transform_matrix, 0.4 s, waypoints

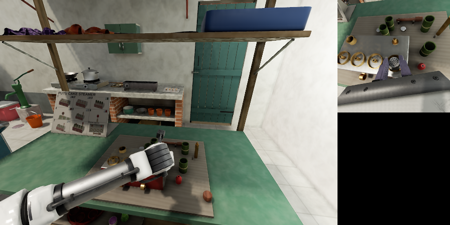R 647 229 128, 62 34 -71, 49 -87 0, 28. Base. Head 20 24. Camera 257 32 539, 86 31 -41, 34 -94 0
matrix: 0.621 0.486 0.615 0.647 0.344 -0.874 0.344 0.229 0.705 -0.002 -0.709 0.128; gripper: 0.028
base: 0.000 0.000 0.000
head: 0.351 0.421

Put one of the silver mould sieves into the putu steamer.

matrix: 0.620 0.487 0.615 0.647 0.344 -0.874 0.344 0.230 0.705 -0.002 -0.709 0.127; gripper: 0.038
